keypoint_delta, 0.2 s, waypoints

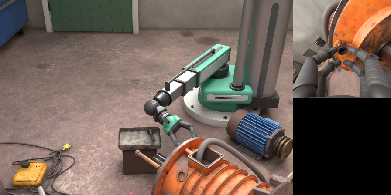R 181 904 1151, 67 25 -70, -66 64 -39, 24, tips 19 -19 145, 18 21 146, -18 11 144, -18 -10 144. Camera 1184, 0 51 86, 100 1 0

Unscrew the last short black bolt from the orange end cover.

R500501499503495503496503498t500502499i500508502m500500500r500500500
